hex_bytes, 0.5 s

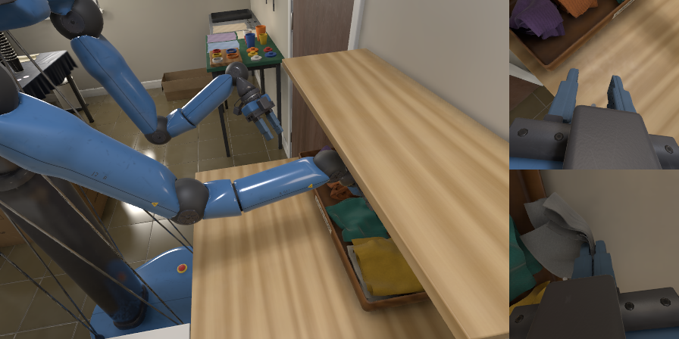R 319 525 533, 82 51 24, 49 -86 14, 6. L 24 504 774, 48 75 -46, -69 0 -72, 39. Base. Camera 668, -5 65 76, 100 8 0

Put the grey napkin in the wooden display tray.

83B65575587E7FC7FAFFF800800800800800800952800800800
